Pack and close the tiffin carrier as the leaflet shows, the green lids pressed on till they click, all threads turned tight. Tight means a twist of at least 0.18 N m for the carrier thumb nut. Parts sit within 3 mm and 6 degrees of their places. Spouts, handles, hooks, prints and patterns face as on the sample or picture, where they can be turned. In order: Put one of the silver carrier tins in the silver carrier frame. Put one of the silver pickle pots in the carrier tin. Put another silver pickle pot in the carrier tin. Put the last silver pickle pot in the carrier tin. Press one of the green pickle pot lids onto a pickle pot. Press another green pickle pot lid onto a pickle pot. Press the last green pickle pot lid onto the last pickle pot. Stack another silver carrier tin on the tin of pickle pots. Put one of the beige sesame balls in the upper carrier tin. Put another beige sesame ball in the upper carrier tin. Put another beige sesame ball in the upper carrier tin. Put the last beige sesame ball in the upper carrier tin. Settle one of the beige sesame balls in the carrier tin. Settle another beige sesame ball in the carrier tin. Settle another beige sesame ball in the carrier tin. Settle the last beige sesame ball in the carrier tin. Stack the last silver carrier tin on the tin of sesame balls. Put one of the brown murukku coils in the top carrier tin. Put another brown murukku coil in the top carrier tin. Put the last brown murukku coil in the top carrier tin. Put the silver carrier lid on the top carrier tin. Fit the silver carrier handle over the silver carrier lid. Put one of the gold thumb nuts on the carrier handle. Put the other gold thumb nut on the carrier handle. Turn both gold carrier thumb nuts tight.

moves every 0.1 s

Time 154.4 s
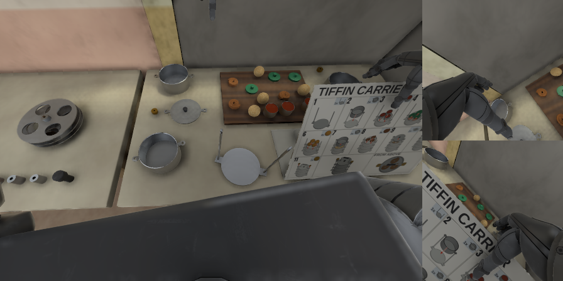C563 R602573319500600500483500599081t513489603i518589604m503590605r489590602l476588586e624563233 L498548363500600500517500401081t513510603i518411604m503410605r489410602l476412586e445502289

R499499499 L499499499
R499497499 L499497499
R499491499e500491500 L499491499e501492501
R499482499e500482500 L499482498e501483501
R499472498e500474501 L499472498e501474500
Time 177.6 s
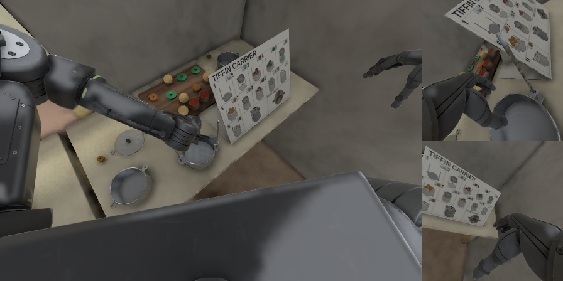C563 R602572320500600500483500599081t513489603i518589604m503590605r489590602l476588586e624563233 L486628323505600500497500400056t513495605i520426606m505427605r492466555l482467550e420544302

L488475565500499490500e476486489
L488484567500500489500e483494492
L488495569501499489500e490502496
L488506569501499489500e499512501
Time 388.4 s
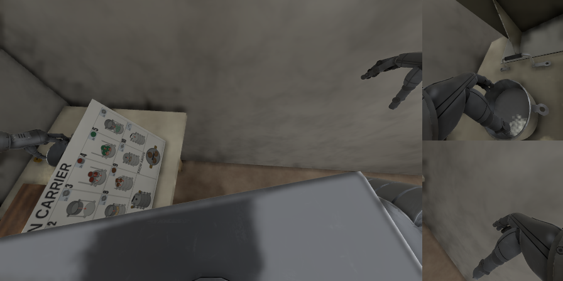C563 R603574320500600500483500599081t513489603i518589604m503590605r489590602l476588586e625563233 L355636309500600500426500433075t512504604i520417605m505418605r492467555l482467550e370559240

hold
hold
hold
L501508499
L501517500
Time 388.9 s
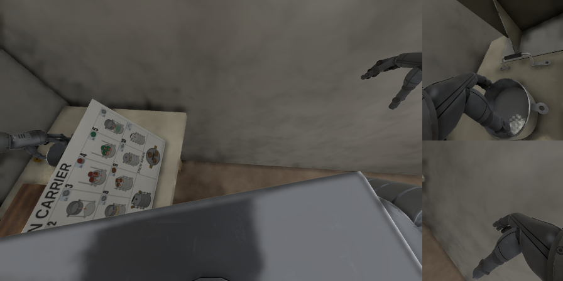C563 R603574320500600500483500599081t513489603i518589604m503590605r489590602l476588586e625563233 L355636309500600500426500433075t512504604i520417605m505418605r492467555l482467550e370559240

L500527501501501501500
L500532500
L500531500
L500527499500500500500
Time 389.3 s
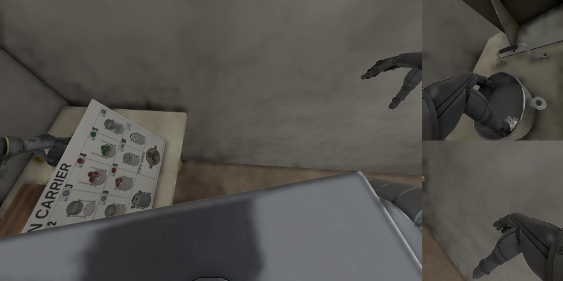C563 R603574320500600500483500599081t513489603i518589604m503590605r489590602l476588586e625563233 L355645309500600500426500433075t512504604i520417605m505418605r492467555l482467550e372564244

L500518499
L501510499
hold
hold
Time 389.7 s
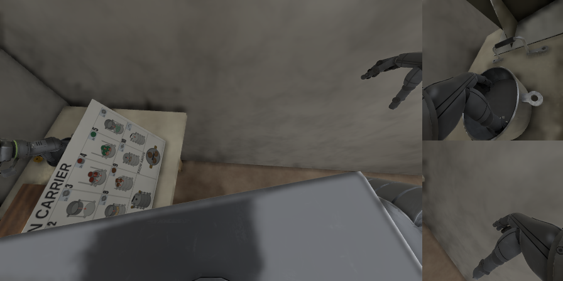C563 R603574320500600500483500599081t513489603i518589604m503590605r489590602l476588586e625563233 L355650309500600500426500433075t512504604i520417605m505418605r492467555l482467550e373567246

hold
hold
Lt499510497i498490497m498487499
Lt498518493i499481492m498484497
Lt498520491i500482492m499484497
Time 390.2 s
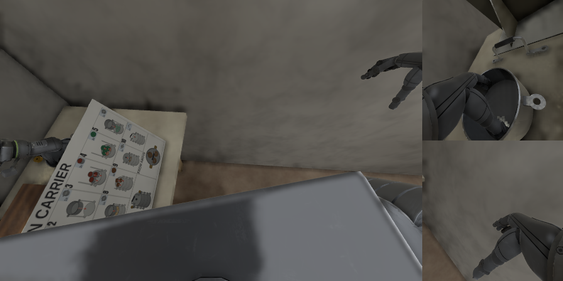C563 R603574320500600500483500599081t513489603i518589604m503590605r489590602l476588586e625563233 L355650309500600500426500433081t511511603i519405601m504409605r492467555l482467550e373567246

Lt498517491i501487494m499486496
Lt497516492m499481493
Lt493517489i501490494m499481492
Lt491519487i501484490m498481492
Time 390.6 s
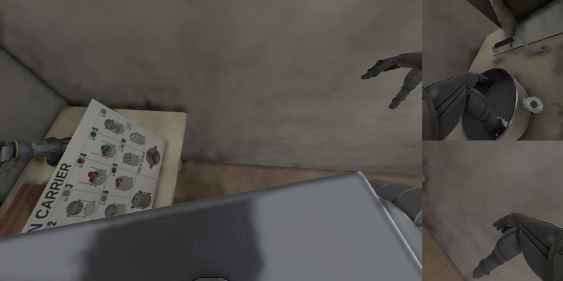C563 R603574320500600500483500599081t513489603i518589604m503590605r489590602l476588586e625563233 L355650309500600500426500433081t505507603i519402600m504404604r492467555l482467550e373567246

Lt488519485i501484489m498481491
Lt494521487i502484489m497481491
Lt501522490i504485489m498481490
hold
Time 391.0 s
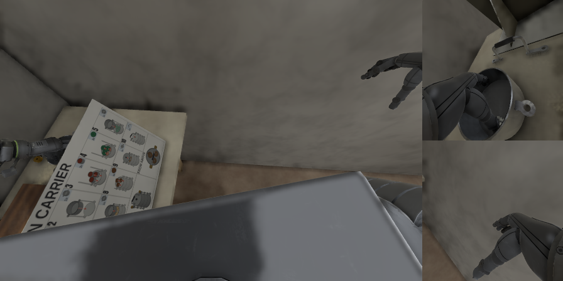C563 R603574320500600500483500599081t513489603i518589604m503590605r489590602l476588586e625563233 L355650309500600500426500433081t499501603i517397598m502395602r492467555l482467550e373567246

hold
hold
L502490499e498497492
L506478500e495492485
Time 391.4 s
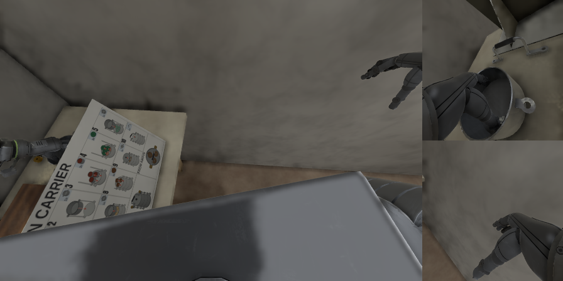C563 R603574320500600500483500599081t513489603i518589604m503590605r489590602l476588586e625563233 L355649309500600500426500433081t501501604i518397597m503394602r492467555l482467550e373566246

L514461501
L522448503
L532439504
L539438506
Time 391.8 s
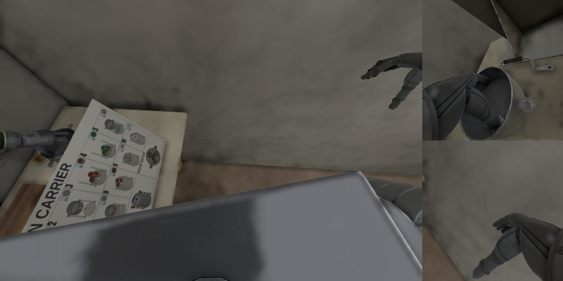C563 R603574320500600500483500599081t513489603i518589604m503590605r489590602l476588586e625563233 L362635310500600500426500433081t501501604i518396597m503394602r492467555l482467550e370560238

L549448507
L555463508
L552480507
L542492506
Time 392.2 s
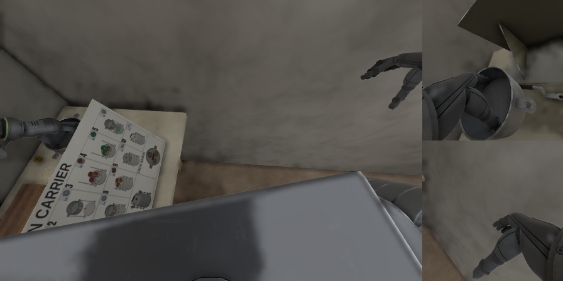C563 R603574320500600500483500599081t513489603i518589604m503590605r489590602l476588586e625563233 L377624313499600500426499433081t501501604i518396597m503394602r492467555l482467550e369556231

L527498503
L515500501
hold
hold
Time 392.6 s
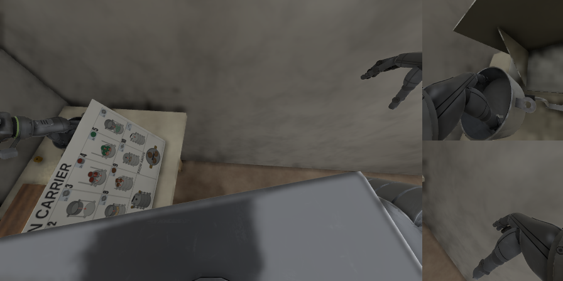C563 R603574320500600500483500599081t513489603i518589604m503590605r489590602l476588586e625563233 L382624313500600500426500433081t501501604i518396597m503394602r492467555l482467550e369556231

hold
hold
hold
B495501501
B487504503
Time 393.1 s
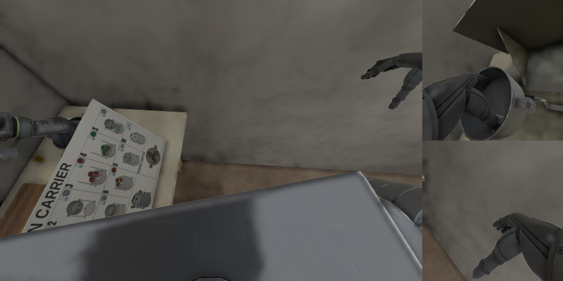C563 R603574320500600499483501599081t513489603i518589604m503590605r489590602l476588586e625563232 L382624313500600500426500433081t501501604i518396597m503394602r492467555l482467550e369556230

L500498498 B477507505
B467510507
B458513509
B450515511
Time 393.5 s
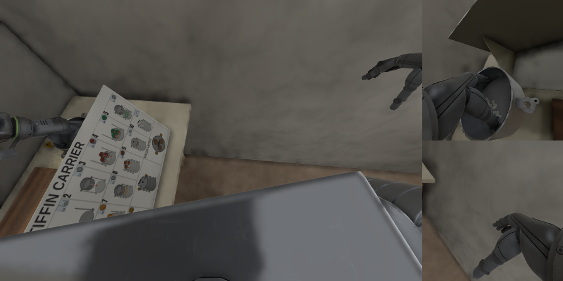C563 R603574319500600500483500599081t513489603i518589604m503590605r489590602l476588586e625563234 L382624313500600500426500433081t501501604i518396597m503394602r492467555l482467550e370556232

B444516513
B439517514
B435519515
B432520515
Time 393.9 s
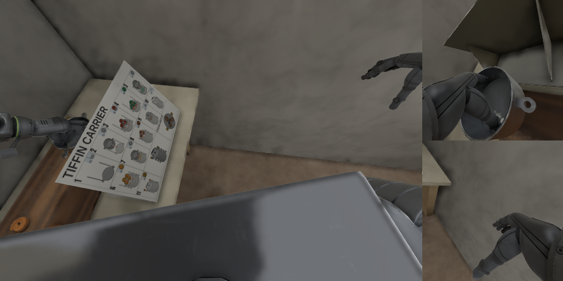C563 R603574319500600500483500599081t513489603i518589604m503590605r489590602l476588586e625563235 L382624313500600500426500433081t501501604i518396597m503394602r492467555l482467550e370556234

B430520516
B431520515
B433519515
B437519514
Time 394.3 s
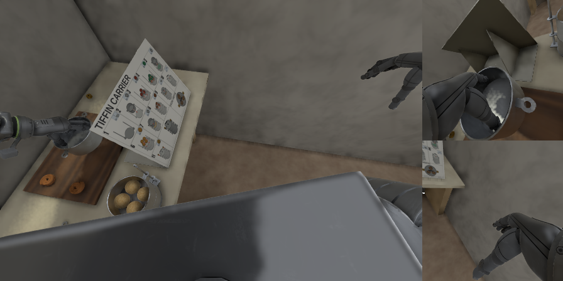C563 R603573320500600500483500599081t513489603i518589604m503590605r489590602l476588586e626563236 L382624314500600500426500433081t501501604i518396597m503394602r492467555l482467550e370556236

B441517514
B447516512
B454513510
B463511508
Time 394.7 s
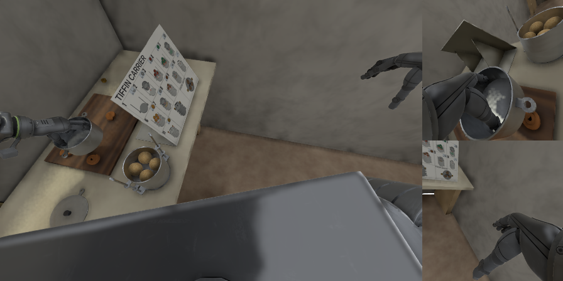C562 R603573320500600500483500599081t513489603i518589604m503590605r489590602l476588586e625563236 L382624314500600500426500433081t501501604i518396597m503394602r492467555l482467550e370556234

B472508506
B481506504
hold
hold
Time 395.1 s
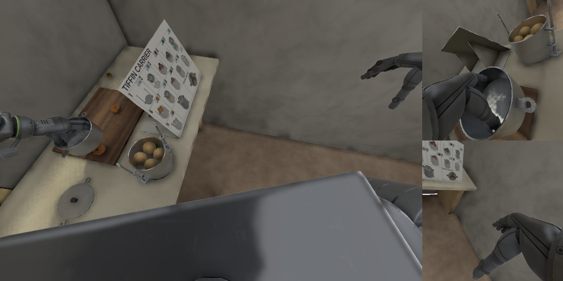C562 R603573320500600500483500599081t513489603i518589604m503590605r489590602l476588586e625563234 L382624314500600501426500433081t501501604i518396597m503394602r492467555l482467550e370556232

hold
hold
hold
hold
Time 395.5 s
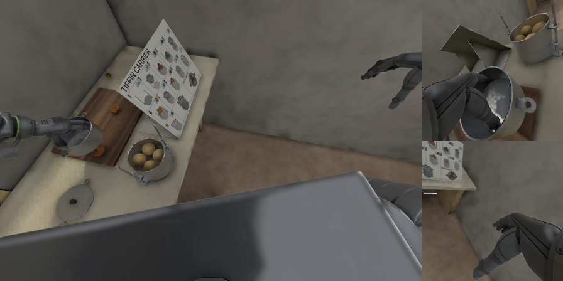C563 R603574320500600500483500599081t513489603i518589604m503590605r489590602l476588586e625563233 L382624314500600500426500433081t501501604i518396597m503394602r492467555l482467550e369556230

hold
hold
hold
L501490499
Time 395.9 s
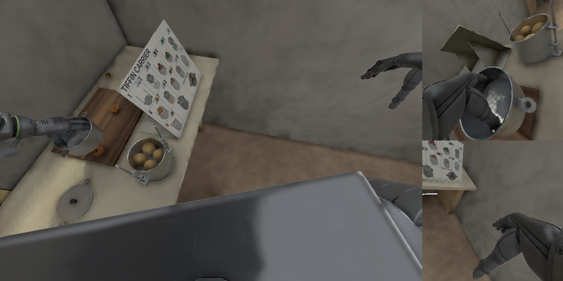C563 R603574320500600500483500599081t513489603i518589604m503590605r489590602l476588586e625563233 L382624314500600500426500433081t501501604i518396597m503394602r492467555l482467550e369556231

L502479499
L507463500500502500500
L514451503500504500500
L525445507500507500500
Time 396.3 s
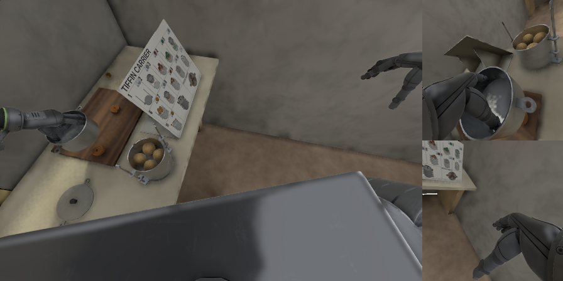C563 R603574320500600500483500599081t513489603i518589604m503590605r489590602l476588586e625563233 L384613314500600500424500435081t501501604i518396597m503394602r492467555l482467550e369554229

L537445510500510500500
L547449510500513500500
L554453508500515500500
L559457502500516500500
